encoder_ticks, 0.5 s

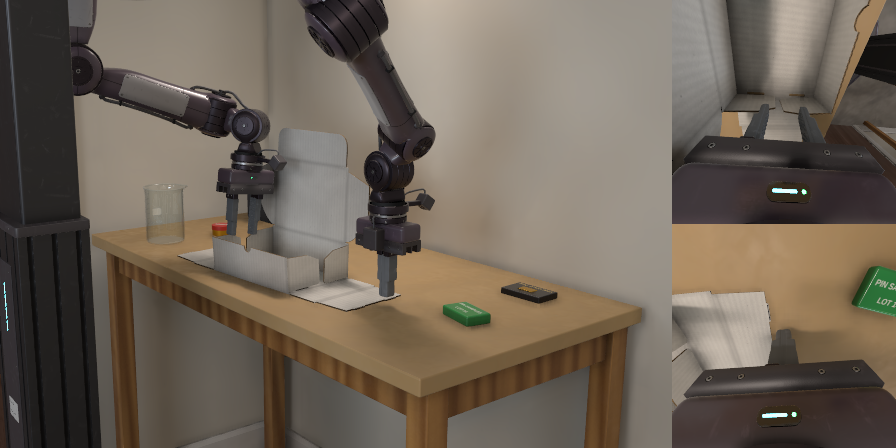R joints 30 36 -70 64 -48 -30 90, 398 -245 30, 0 0 -100, 13 -99 0, 0. L joints -8 6 -12 83 -37 -79 -33, 334 140 75, -12 -1 -99, -98 -13 12, 42. Torso joints 935. Base. Camera -511 -1349 450, 57 79 -21, 81 -59 0
2390,2455,1255,2775,1500,1708,3073,0,1962,2121,1907,2995,1624,1153,1670,42,935,0,0,2048

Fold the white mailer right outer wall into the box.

2396,2444,1245,2754,1508,1717,3068,0,1974,2126,1898,2967,1633,1172,1666,45,933,0,0,2048
